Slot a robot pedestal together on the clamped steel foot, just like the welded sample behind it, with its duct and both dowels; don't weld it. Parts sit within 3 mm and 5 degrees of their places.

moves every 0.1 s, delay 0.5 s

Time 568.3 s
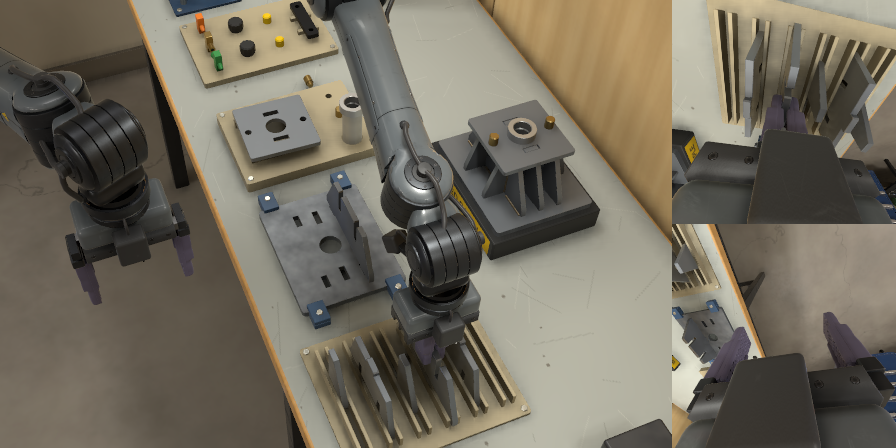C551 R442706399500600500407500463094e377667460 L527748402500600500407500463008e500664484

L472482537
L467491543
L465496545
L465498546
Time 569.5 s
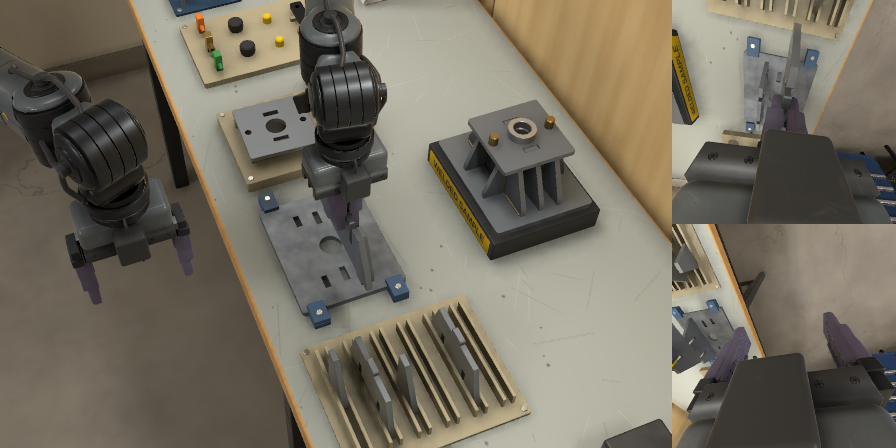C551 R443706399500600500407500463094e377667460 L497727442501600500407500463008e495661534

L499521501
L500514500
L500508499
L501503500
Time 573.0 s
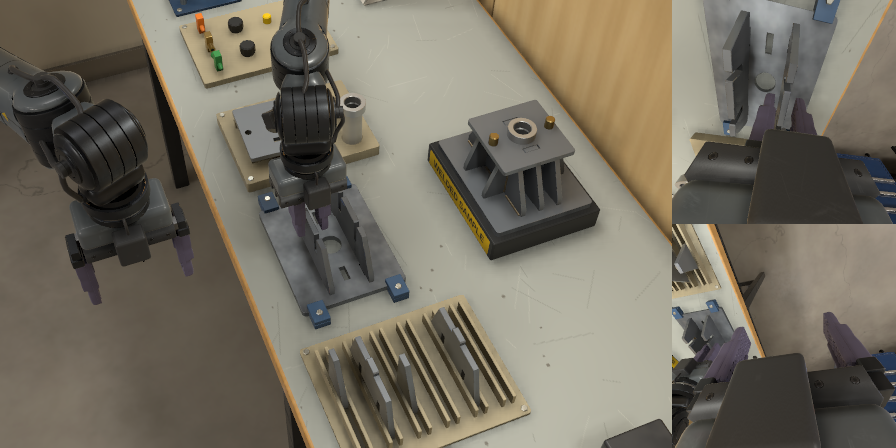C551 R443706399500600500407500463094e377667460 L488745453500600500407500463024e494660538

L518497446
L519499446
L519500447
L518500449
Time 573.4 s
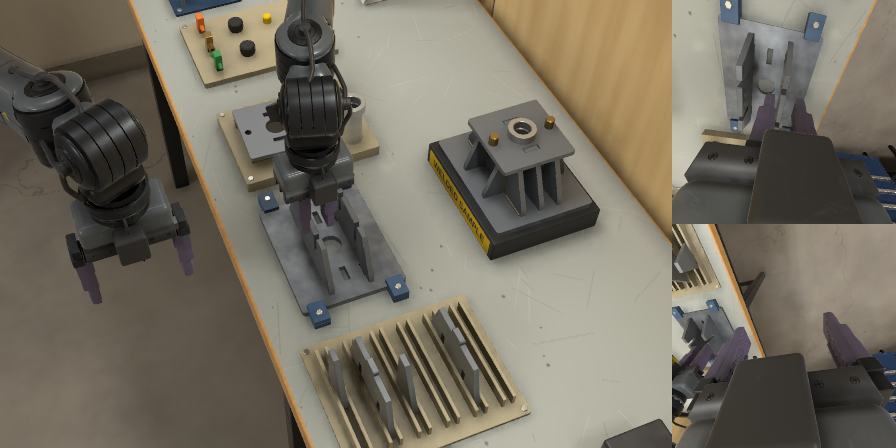C551 R443706399500600500407500463094e377667460 L493738441500600500407500463024e493663529

L516500455
L514502462
L511504469
L508505475
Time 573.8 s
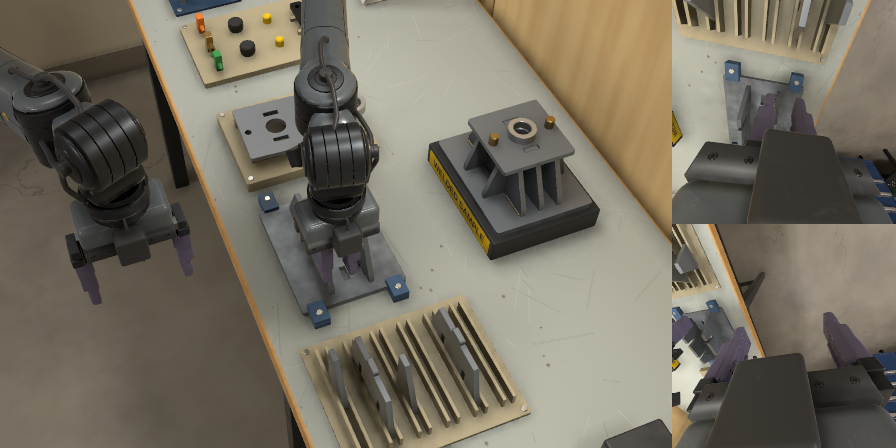C551 R443706399500600500407500463094e377667460 L501738417500600500407500463024e493667506

L506506484
L503507492
L501505497
hold
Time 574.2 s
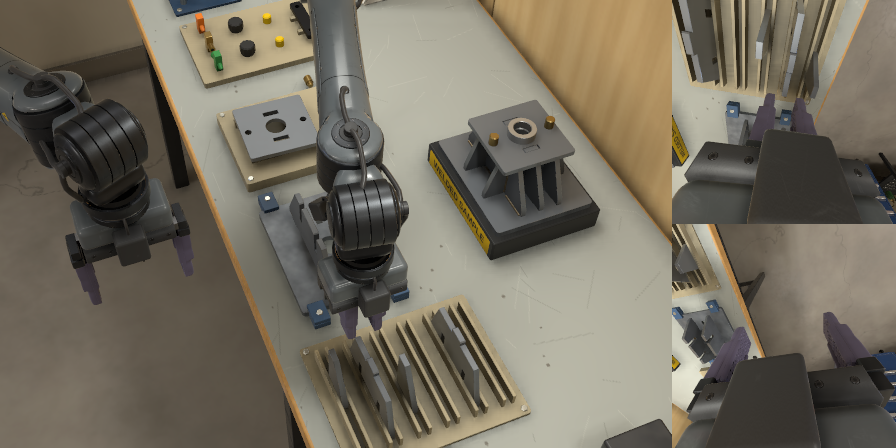C551 R443706399500600500407500463094e377667460 L507739400500600500407500463024e495665487

hold
L500505500
L501511499
L500516499
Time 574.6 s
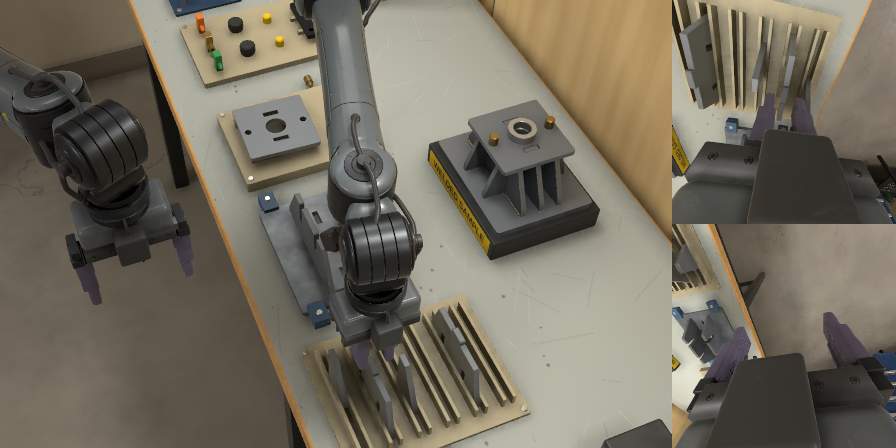C551 R443706399500600500407500463094e377667460 L509742395500600500407500463024e496663482

L500520500
L500517500
L500510500
hold
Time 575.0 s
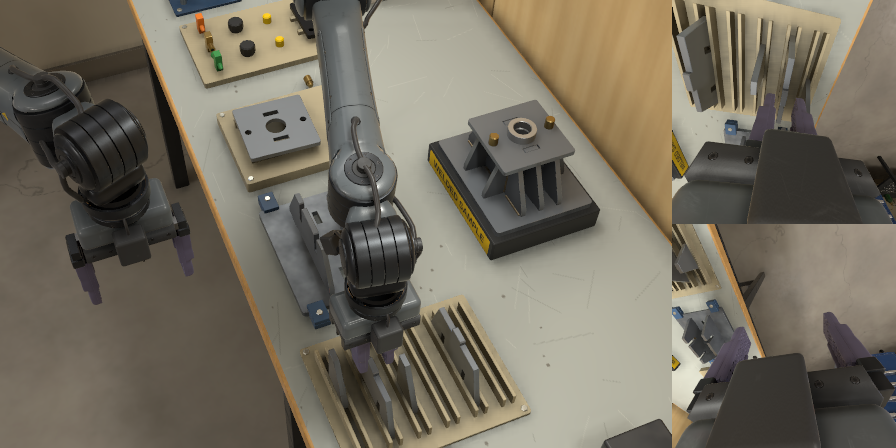C551 R443706399500600500407500463094e377667460 L509743395500600500407500463024e496663481

hold
L501500500500500500476
hold
hold
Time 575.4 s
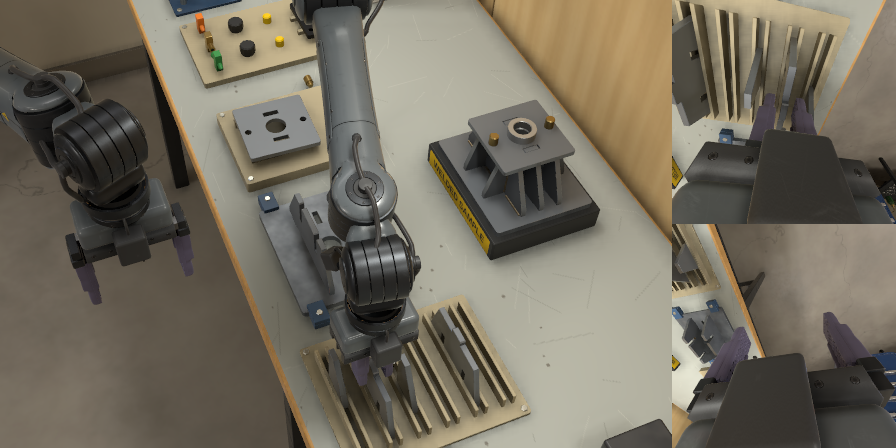C551 R443706399500600500407500463094e377667460 L509750395500600500407500463024e496662478

hold
hold
hold
hold
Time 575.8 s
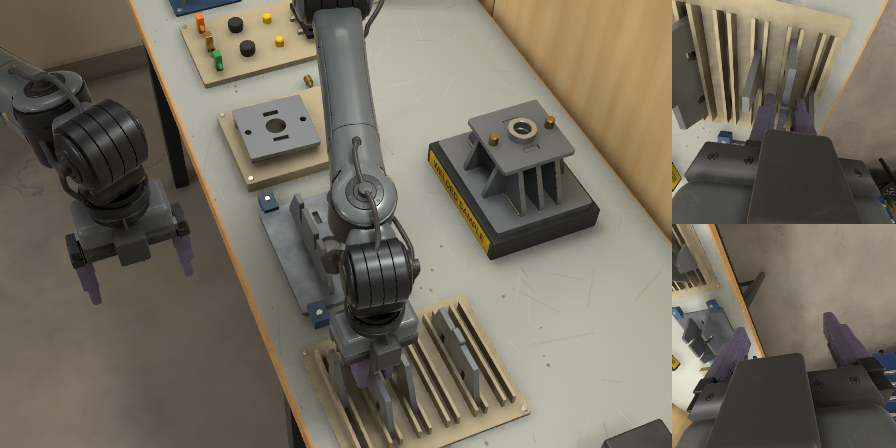C551 R443706399500600500407500463094e377667460 L509751395500600500407500463024e496662478

hold
hold
hold
L500489500
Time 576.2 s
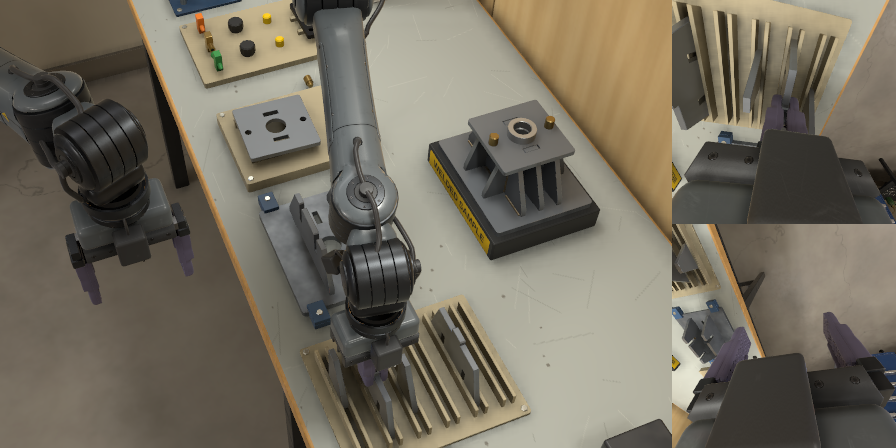C551 R443706399500600500407500463094e377667460 L509751395500600500407500463008e496662478

L500477501
L500465501
L499458504
L497460513500501501500
L495467524500505500500
L493477533500517500500
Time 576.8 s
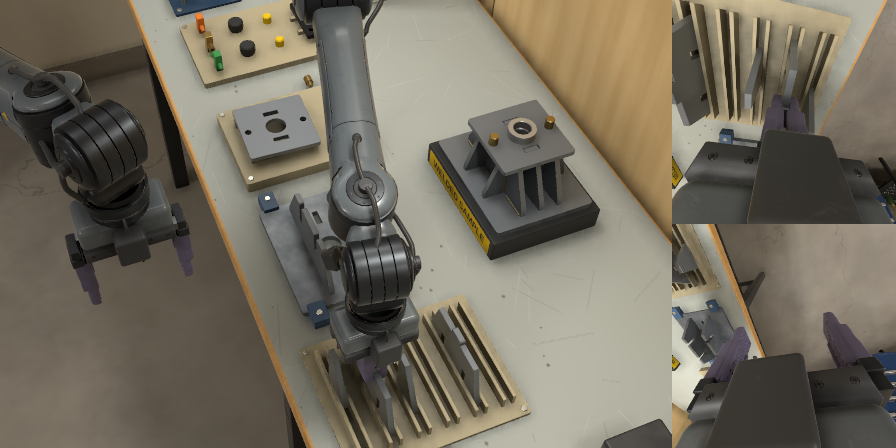C551 R443706399500600500407500463094e377667460 L509746395500600500407500463008e496663480

L492485536500529500500
L493492537500535500500
L492496538500538500500
L492498539500538500500
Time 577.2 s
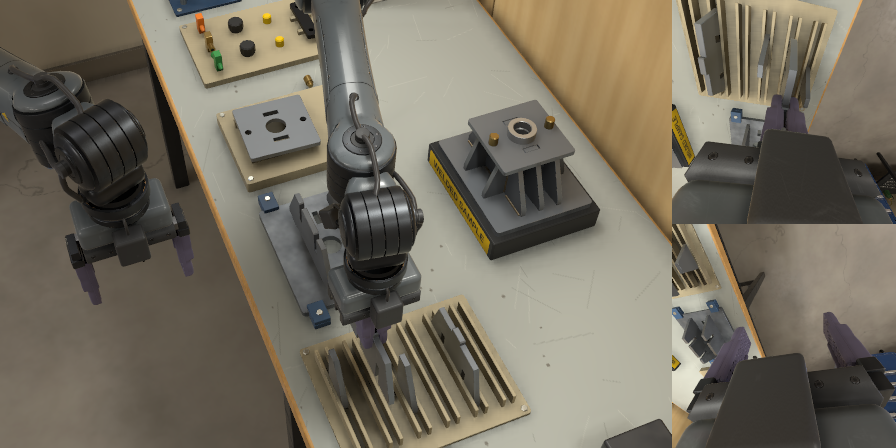C551 R443706399500600500407500463094e377667460 L507729403500600499405500469008e496665491

L492499538500537500500
L492499538500537500500
L492500538501537500500
L492502538501536500500
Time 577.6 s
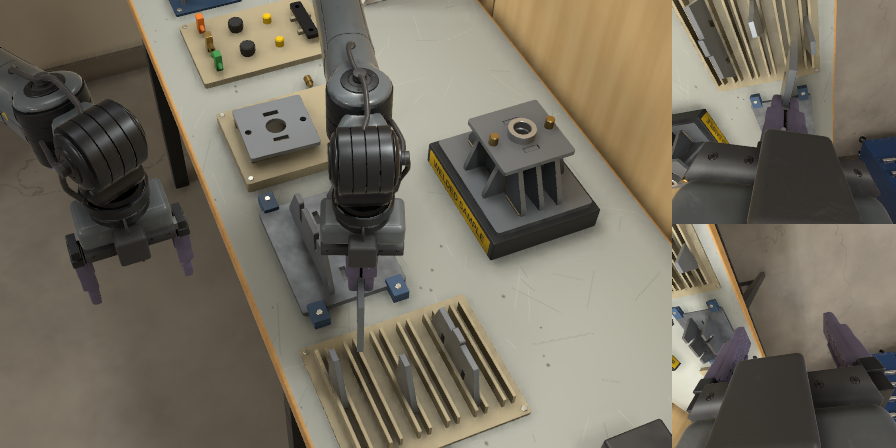C551 R443706399500600500407500463094e377667460 L504726420500600499403500523008e493667507

L493503535500534500500
L494504530500527500500
L496506523500519500500
L497507513500510500500
